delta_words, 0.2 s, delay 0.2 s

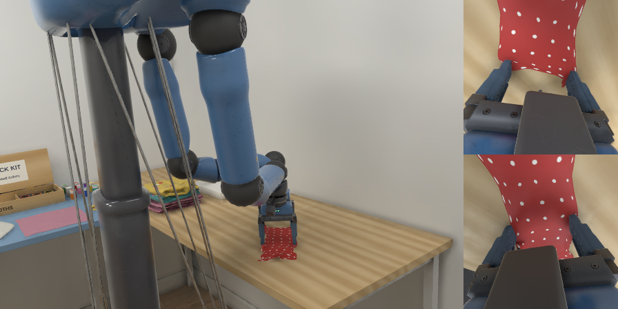R 109 555 1285, 0 100 0, 99 0 -11, 90. L 120 554 1426, 0 100 0, -98 0 19, 92. Base. Camera 1368, -1 20 98, 100 7 0

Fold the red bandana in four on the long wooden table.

R right 1 up 11 near 1 ccw 1 open 1 L left 2 up 11 away 4 ccw 2 tipleft 1 open 1 B500500500
